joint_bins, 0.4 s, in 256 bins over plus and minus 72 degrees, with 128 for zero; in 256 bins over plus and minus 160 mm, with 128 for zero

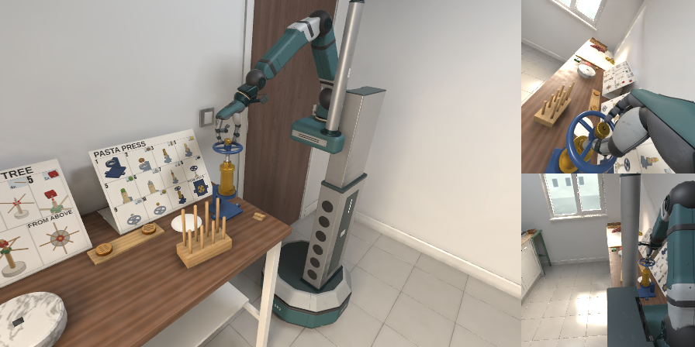R joints -82 23 108 8 14, 125 589 1175, -13 11 -99, 34 94 6, 24, tips 15 20 125, 15 73 125, 6 44 74. Torso joints 792. Base. Camera -586 1224 1528, 58 -68 -45, -73 -68 8

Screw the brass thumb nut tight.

126 130 121 138 94 62 128 128 128 128 128 128 128 128 128 128 128 128 128
